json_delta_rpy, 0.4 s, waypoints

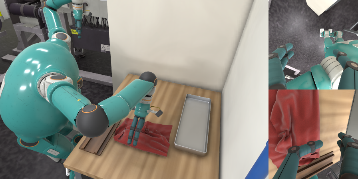R 376 -415 924, -25 -33 -91, -53 -74 41, 42, tips 0 14 129, 12 73 146, -12 74 146. L 197 328 1101, -10 -1 -99, -1 -100 1, 106, tips 0 62 145, 12 -61 146, -12 -61 146. Base. Camera 209 -950 1583, 21 77 -60, 97 -26 1

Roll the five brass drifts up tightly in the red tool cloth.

{"right": {"position": {"x": -0.2, "y": -0.2, "z": -25.9}, "rotation": {"roll": 0.1, "pitch": -0.1, "yaw": 0.0}, "grip": 0.38, "thumb": {"thumb_x": 0.0, "thumb_y": 0.2, "thumb_z": -0.1}, "index": {"index_x": 0.0, "index_y": 6.9, "index_z": -1.3}, "middle": {"middle_x": 0.0, "middle_y": 6.0, "middle_z": -2.0}}, "left": {"position": {"x": 0.1, "y": 0.0, "z": -0.3}, "grip": 0.85, "thumb": {"thumb_x": 0.0, "thumb_y": 0.7, "thumb_z": -0.2}, "index": {"index_x": 0.0, "index_y": 0.6, "index_z": 0.4}, "middle": {"middle_x": 0.0, "middle_y": 0.0, "middle_z": -0.1}}}
